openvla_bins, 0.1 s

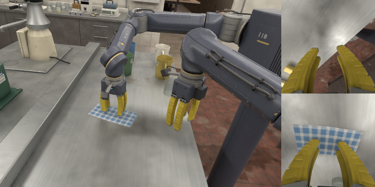R -120 75 857, -9 84 53, -94 -25 24, 51. L 126 87 616, -8 85 53, 70 -33 64, 51. Camera 542, 9 -85 -53

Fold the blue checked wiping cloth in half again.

128 128 128 128 127 128 201 128 128 128 128 128 128 115
